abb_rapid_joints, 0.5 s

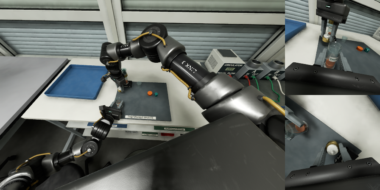R joints 98 -6 -121 61 -65 21 -136, 608 -32 864, 1 0 -100, 90 43 1, 41. L joints 32 27 -87 117 43 -38 -157, 498 4 860, 81 -55 -20, -56 -83 1, 36. Torso joints 703. Head -20 53. Camera 120 -25 1390, 57 -21 -80, -35 -94 0
T_ROB_R: MoveAbsJ [97.7,-5.6,-120.9,60.6,-65.0,21.4,-136.4], vmax, fine, tool0;
T_ROB_R: g_MoveTo 40.6;
T_ROB_L: MoveAbsJ [31.8,26.9,-86.7,117.3,43.0,-38.3,-156.9], vmax, fine, tool0;
T_ROB_L: g_MoveTo 36.5;
Set_torso [702.6];
Set_head [-20.2,52.8];

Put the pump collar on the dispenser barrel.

T_ROB_R: MoveAbsJ [105.7,-2.1,-111.4,84.4,-69.5,17.9,-126.7], vmax, fine, tool0;
T_ROB_R: g_MoveTo 30.6;
T_ROB_L: MoveAbsJ [31.9,26.9,-86.7,117.2,42.8,-38.5,-156.7], vmax, fine, tool0;
T_ROB_L: g_MoveTo 1.1;
Set_head [-20.0,52.8];
